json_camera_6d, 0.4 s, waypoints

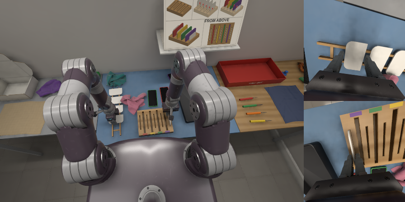R 111 82 888, 0 49 87, -99 10 -6, 12. L -249 117 900, 0 49 87, -14 -86 49, 64. Base. Head -3 60. Camera 1672, 0 -50 -87
{"right": {"position": [0.111, 0.082, 0.888], "rotation": [0.119, 0.864, -0.489, -0.993, 0.102, -0.061], "gripper": 0.012}, "left": {"position": [-0.249, 0.117, 0.900], "rotation": [-0.990, 0.122, -0.073, -0.143, -0.861, 0.488], "gripper": 0.064}, "base": [0.000, 0.000, 0.000], "head": [-0.051, 1.051]}

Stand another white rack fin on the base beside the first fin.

{"right": {"position": [0.111, 0.081, 0.888], "rotation": [0.118, 0.864, -0.489, -0.993, 0.102, -0.061], "gripper": 0.012}, "left": {"position": [-0.249, 0.124, 0.911], "rotation": [-0.990, 0.123, -0.073, -0.143, -0.862, 0.487], "gripper": 0.064}, "base": [0.000, 0.000, 0.000], "head": [-0.053, 1.048]}
